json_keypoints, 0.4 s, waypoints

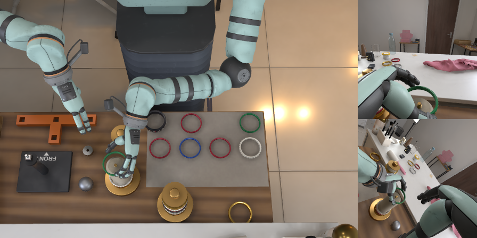R 445 -208 312, 0 0 -100, 94 34 0, 81, tips 13 -10 103, 18 89 104, 3 90 105. L 539 -139 187, 37 -65 -67, -90 -43 -8, 63, tips 12 -2 104, 18 -75 105, 3 -81 105. Base. Camera 848 33 1283, -37 0 -93, 1 100 0
{"right": {"points": [444.7, -207.8, 432.3, 397.3, -224.8, 312.3, 491.8, -190.3, 312.3], "thumb": [12.7, -10.4, 103.3], "index": [17.8, 89.1, 104.3], "middle": [3.4, 89.7, 105.3]}, "left": {"points": [494.7, -61.9, 267.5, 501.3, -157.2, 183.8, 576.2, -121.4, 190.4], "thumb": [12.5, -2.4, 104.2], "index": [17.6, -75.1, 105.1], "middle": [3.3, -81.4, 105.0]}, "base": [0.0, 0.0, 0.000]}

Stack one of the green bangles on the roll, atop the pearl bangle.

{"right": {"points": [444.7, -207.5, 432.3, 397.4, -224.7, 312.3, 491.9, -190.2, 312.3], "thumb": [12.6, -10.3, 103.3], "index": [17.8, 89.0, 104.3], "middle": [3.4, 89.6, 105.3]}, "left": {"points": [494.7, -62.0, 259.7, 502.7, -156.8, 176.2, 575.1, -122.0, 182.6], "thumb": [12.0, -4.4, 104.3], "index": [17.5, -75.4, 104.8], "middle": [3.3, -79.4, 105.0]}}
